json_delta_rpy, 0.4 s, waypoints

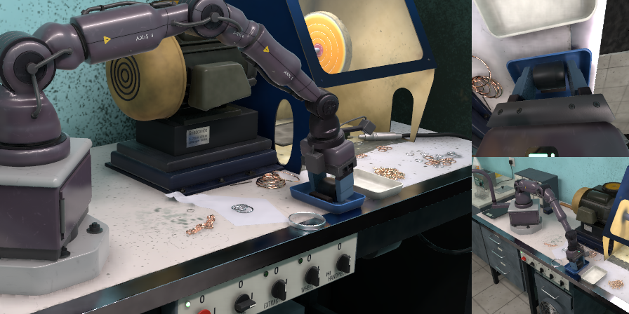R 490 331 29, 18 19 -97, 71 -70 0, 55. Camera 359 -1096 528, -4 95 -30, 100 5 3

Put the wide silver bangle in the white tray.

{"arm": {"position": {"x": -0.7, "y": -0.6, "z": 12.0}, "rotation": {"roll": -0.4, "pitch": 0.3, "yaw": -1.5}}}
